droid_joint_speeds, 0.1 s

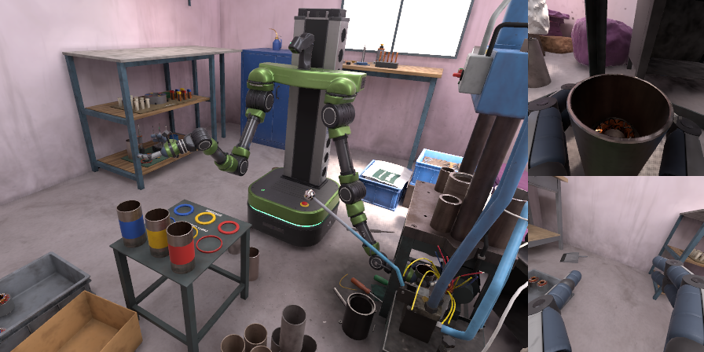R joints -4 32 104 -40 -72 105, 700 -380 633, 27 -96 -9, -90 -28 34, 100, tips 0 -59 145, 12 58 146, -12 58 146. L joints 68 19 26 -154 -42 -104, 154 790 115, -57 81 -12, 82 57 0, 66, tips 0 42 145, 12 -42 147, -12 -41 146. Torso joints 10. Base. Camera 1462 674 1119, -76 -47 -45, -54 84 4

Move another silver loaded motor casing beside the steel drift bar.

[0.00, 0.00, 0.00, 0.00, 0.00, 0.00, 0.21, 0.000, 0.000, 0.000, 0.000, 0.000, 0.000, 0.000, 0.000, 0.000, 0.00, 0.01, -0.02, 0.00, -0.01, 0.01, 0.94, 0.000, -0.112, -0.061, 0.000, 0.093, -0.041, 0.000, 0.095, -0.041, 0.000, 0.000, 0.000, 0.00]
